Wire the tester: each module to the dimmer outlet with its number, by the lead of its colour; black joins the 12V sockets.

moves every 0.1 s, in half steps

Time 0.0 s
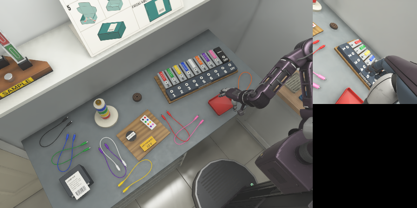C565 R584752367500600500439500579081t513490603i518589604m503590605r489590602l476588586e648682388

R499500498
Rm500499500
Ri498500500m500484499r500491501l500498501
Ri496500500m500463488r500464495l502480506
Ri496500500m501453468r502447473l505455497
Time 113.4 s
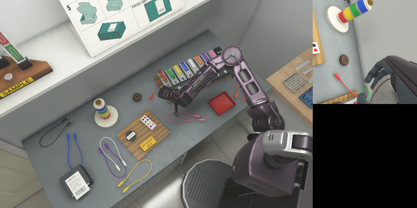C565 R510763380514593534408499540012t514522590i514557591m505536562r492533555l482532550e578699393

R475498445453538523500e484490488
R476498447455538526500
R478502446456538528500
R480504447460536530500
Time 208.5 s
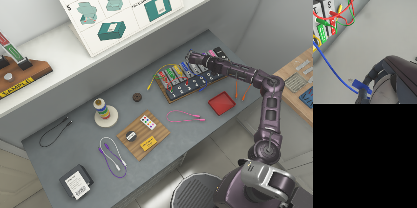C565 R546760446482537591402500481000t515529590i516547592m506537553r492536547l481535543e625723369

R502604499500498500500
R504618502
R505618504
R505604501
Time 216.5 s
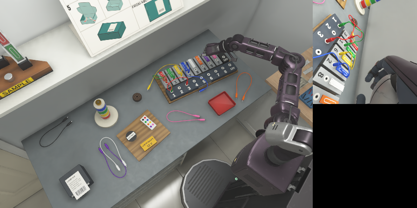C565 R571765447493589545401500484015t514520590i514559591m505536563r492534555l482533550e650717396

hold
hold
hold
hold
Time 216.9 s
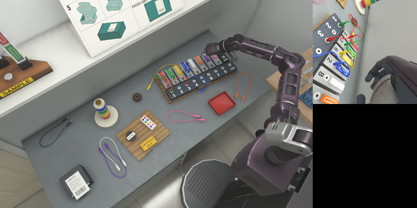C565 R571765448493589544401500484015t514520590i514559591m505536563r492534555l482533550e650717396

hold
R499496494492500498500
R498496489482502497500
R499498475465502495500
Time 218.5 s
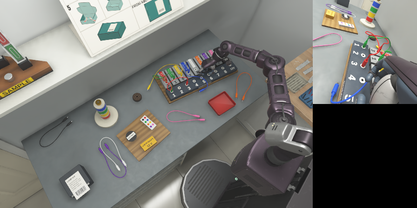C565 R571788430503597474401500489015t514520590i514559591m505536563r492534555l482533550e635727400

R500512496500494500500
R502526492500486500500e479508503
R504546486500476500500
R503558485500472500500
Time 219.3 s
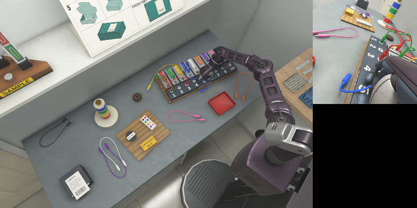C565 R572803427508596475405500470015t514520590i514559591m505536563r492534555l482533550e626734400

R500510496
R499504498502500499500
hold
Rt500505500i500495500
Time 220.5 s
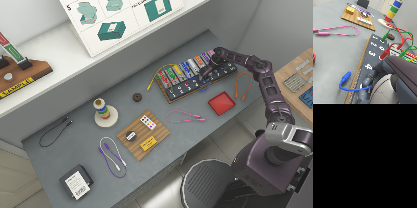C565 R572804427508597475405500470001t515528590i516546592m505536563r492534555l482533550e626735400

Rt500503500i501495499
Rt500504500i501495499
Rt500504500i501495499
Rt500505500
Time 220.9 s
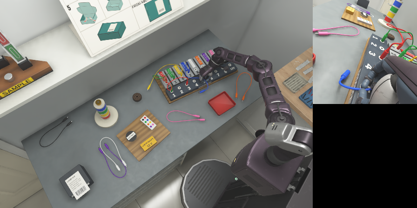C565 R572804427508597475405500470000t515530591i516543592m505536563r492534555l482533550e626735400

Rt499506499i500496498
Rt500504498
Rt500506496i501494495m500500498r500500498l500501499
Rt501509495i502491494m500500497l500500498
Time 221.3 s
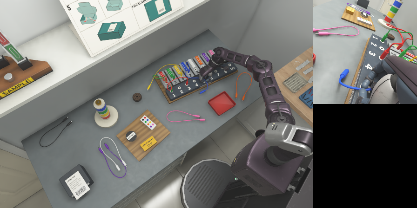C565 R572804427508597475405500470000t515531591i516542592m506536561r492534554l482533549e626735400

Rr500500497l501500498
Ri502492495m500500497l501500498
Rm500500497r500500498l501500498
Rr500500498l500500498
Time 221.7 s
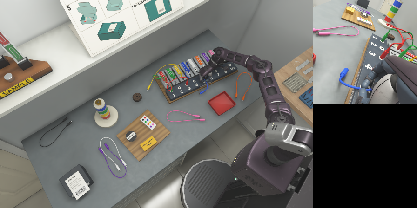C565 R572804427508597475405500470000t515531591i516542592m506536558r492534552l483533547e626735400

R500490496m500500497r500500498l500500498
R500484496r500500498l500500498
R501484497m500500497r500500498
Rr500500498l500501498
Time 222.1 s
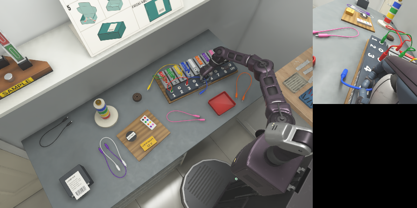C565 R572802427508597476405500470000t515531591i516542592m506537555r492534550l482533545e627734400

R501496497m500501498r500501498
hold
Rl500501499
Rr499501499
R500496496
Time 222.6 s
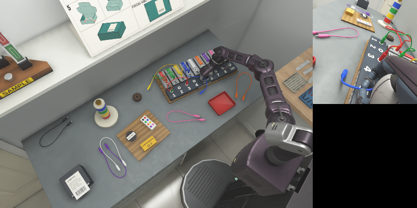C565 R572802427508597475405500470000t515531591i516542592m506538553r492535548l482535543e627734400

R498492492
R496488486r500501500
R494482478
R489482469
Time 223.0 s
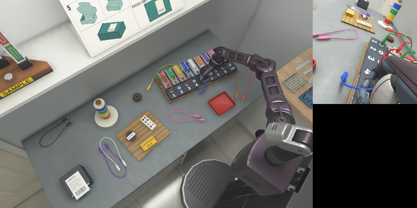C565 R571800425508597476405500470000t515531591i516542592m506538553r491536547l482535543e629732400

R481486460
R477494453
R475498450e510488501
R477502453
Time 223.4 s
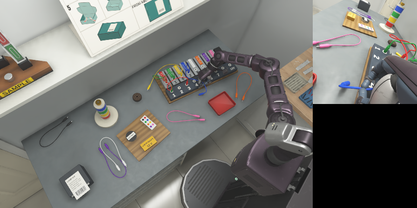C565 R567799417508597476405500470000t515531591i516542592m506538553r491536547l482535543e632730400

R482506457
R488514468
R499522478
R504528486
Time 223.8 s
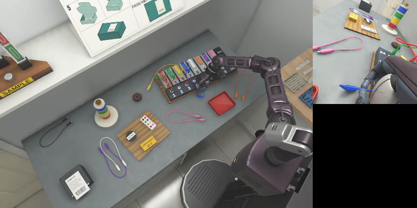C565 R565801411508597476405500470000t515531591i516542592m506538553r491536547l482535543e633730400

R509530492
R509528495
R511526498
R509520499
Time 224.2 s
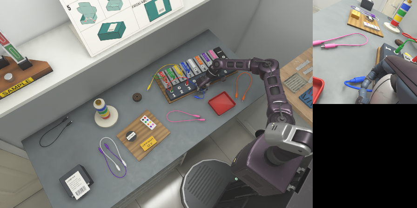C565 R567807411508597475405500470000t515531591i516542592m506538553r491536547l482535543e633733399

R507514500
R506510499
hold
hold
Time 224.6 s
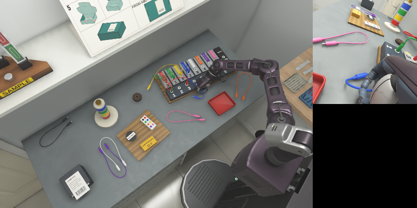C565 R567808411507597476405500469000t515531591i516542592m506538553r491536547l482535543e633734399

hold
R500504500
hold
Rt501508496
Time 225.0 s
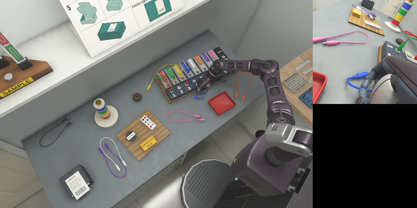C565 R567809411507597476405500469000t515531591i516542592m506538553r491536547l482535543e633734399

Rt500504497i501498497m500500502r500500501l500500501
Rt499496499i499509499m500498504r500498505l500499503
Rt499490500i498516500m500499508l501498506
Rt499488501i498516500m500499506r500499507l500499504
Ri499509500m499501505r500500506
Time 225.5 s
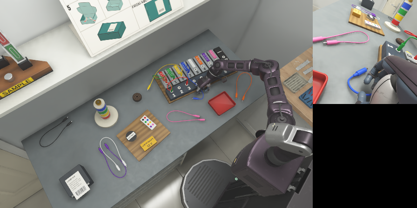C565 R568809411507597476405500470011t514523591i514556591m506536560r491533552l482533547e633734399

Rt500497500l500500501
Rr500501504l500500501
hold
Rr500502503l501500501
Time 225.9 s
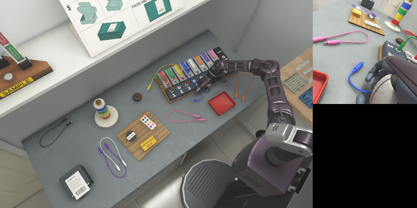C565 R568809411507597476405500470016t514520591i514559591m505537562r491533556l481533549e633734399

hold
hold
R496500500l500500501
R496490500
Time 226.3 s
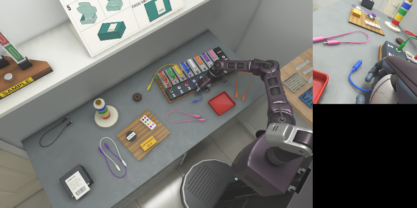C565 R568809411507597476405500470016t514520591i514559591m505537562r491534557l482533549e633734399

R496476500
R496454500
R496436500t500502499i500499500r500500499
R499436498t500503499i500498500m500500499r500500498
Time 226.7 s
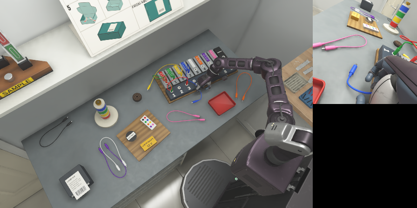C565 R567804411508597476405500470016t514520591i514559591m505537562r491535558l482533550e635731399

R501438497i500497501m501500500r500499498e513468502
R501422497500502500500i500498500
R495396499500506500500
R487382498498516501500t500501500i500498499r500500499
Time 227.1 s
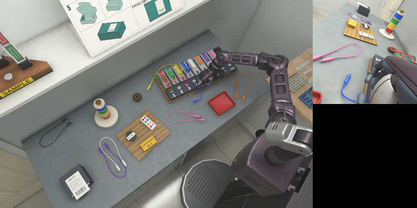C565 R567787411507597476404500471012t514523590i514557591m506537562r492534556l482533550e639724399

R480384498497530499500t500499500i500500501
R471406498497544499500t500501500i500497500m499500499
R463430501497556499500t500500501i500501500m499500500
R459454501496562500500i500501500
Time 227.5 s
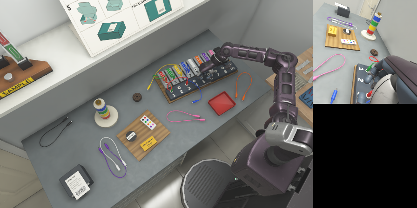C565 R562769411501596473400500496011t514523590i514555591m505537562r492534555l482533550e644718398

R459468501496564500500
R459480501496564500500e501482497
R458486499497564502500e494482501
R460492498497560502500e488482503
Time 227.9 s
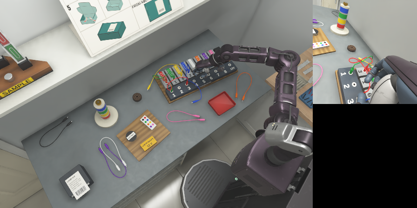C565 R555765412491596472405501531012t514523591i514557592m505537562r492534555l482533550e644715398

R462498499497556502500
R471504498497544502500
R480506498498532504500
hold
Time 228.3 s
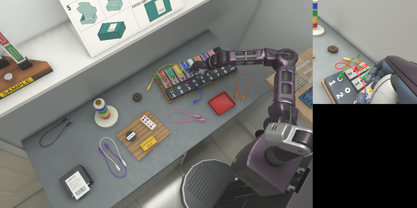C565 R548765412481595475422500562012t514523591i514557592m505537562r492534555l482533550e641713399

R496500498500506500500
hold
hold
hold
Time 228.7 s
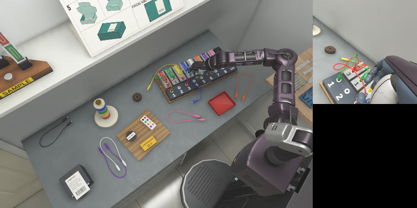C565 R548765412480595476423500564012t514523591i514557592m505537562r492534555l482533550e641713399

B497503495
B490509482
B481519463
B472528447
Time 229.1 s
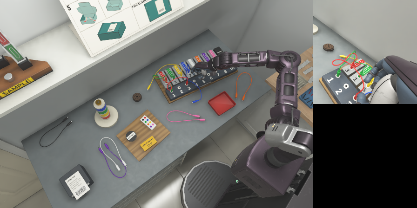C565 R554766411479595476426501568012t514523591i514557592m505537562r492534555l482533550e647713392

B467534437
B466535436
B470531443
B478523457
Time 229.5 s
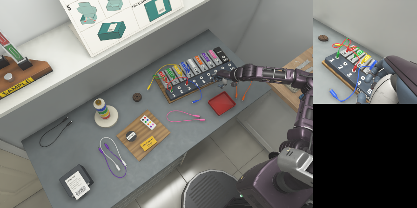C565 R579764397475595481439500579012t514523591i514557592m505537562r492534555l482533550e667713365

B488512476
hold
hold
hold
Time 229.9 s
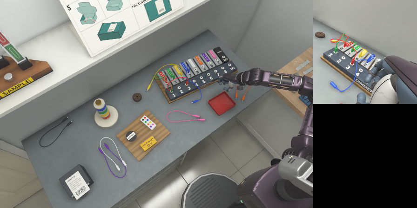C565 R584765396474595482443500582012t514523591i514557592m505537562r492534555l482533550e671714358

hold
hold
hold
hold
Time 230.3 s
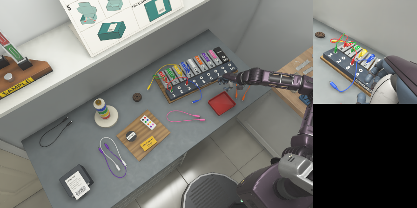C565 R584765395474595482443500582012t514523591i514557592m505537562r492534555l482533550e670713359

hold
R497498499500508500500
R495496499500516500500
R486496499498532501500
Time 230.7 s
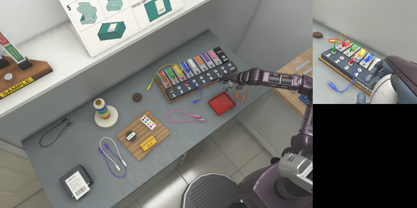C565 R584765396473595483446500584012t514523591i514557592m505537562r492534555l482533550e670713359

R476500502499546503500
R465512507499558503500
R456526512500562504500
R448548514500564504500
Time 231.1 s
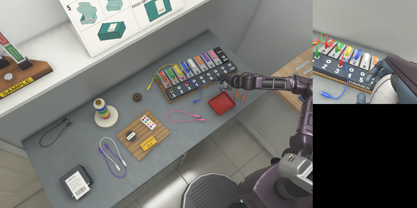C565 R578767398468594492477500597012t514523591i514557592m505537562r492534555l482533550e663714362

R446572515500566504500e406530534
R450602513500562504500e398544527
R457620509502558503500e398560520
R470632504502550503500e408574510
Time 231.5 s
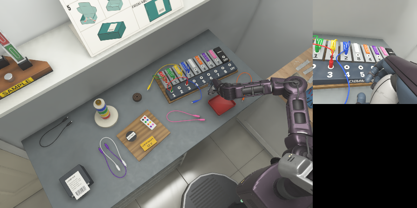C565 R569784401465593506516500599012t514523591i514557592m505537562r492534555l482533550e645722368

R480626502502544503500e421578500
R491600501501532502500e446562495
R496568498501520502500
R498532497
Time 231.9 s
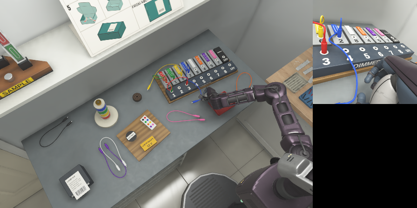C565 R566804402466593514538500593012t514523591i514557592m505537562r492534555l482533550e633734367

hold
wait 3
R501498497
hold
hold
